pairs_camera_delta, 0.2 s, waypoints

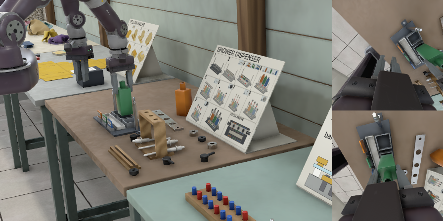R -160 -79 2046, 8 96 28, 92 -18 35, 46. L -317 -124 2099, 7 96 28, 89 6 -45, 20. Base. Camera 615, -7 -96 -28

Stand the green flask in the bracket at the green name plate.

R: position x=-1 y=+5 z=+1 rotation rx=+0.2 ry=-0.3 rz=+0.0 grip=-10 | L: position x=+0 y=+0 z=+0 rotation rx=+0.1 ry=+0.0 rz=+0.0
